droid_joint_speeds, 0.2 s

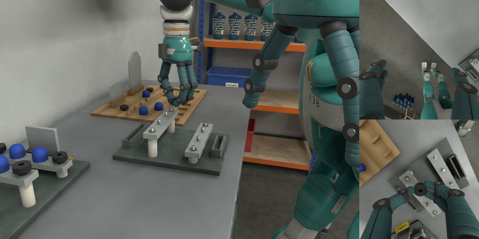R joints 111 70 -88 111 103 -80 -44, 451 -194 966, 0 0 -100, -29 96 0, 18, tips 0 -17 144, 12 18 146, -12 18 146. L joints 133 69 -107 92 -61 84 -47, 508 232 1076, 0 0 -100, 0 -100 0, 126, tips 0 75 145, 12 -74 147, -12 -74 147. Torso joints 451. Base. Camera 736 435 1180, -40 -84 -36, -91 42 2

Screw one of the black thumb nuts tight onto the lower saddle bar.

[0.09, -0.74, 0.08, -0.36, -0.01, -0.06, -0.87, 0.98, 0.000, 0.000, 0.000, 0.000, 0.000, 0.000, 0.000, 0.000, 0.000, 0.01, 0.00, 0.00, 0.01, 0.00, 0.01, 0.01, 0.00, 0.000, 0.000, 0.000, 0.000, 0.000, 0.000, 0.000, 0.000, 0.000, -0.002, 0.000, 0.000, 0.00]
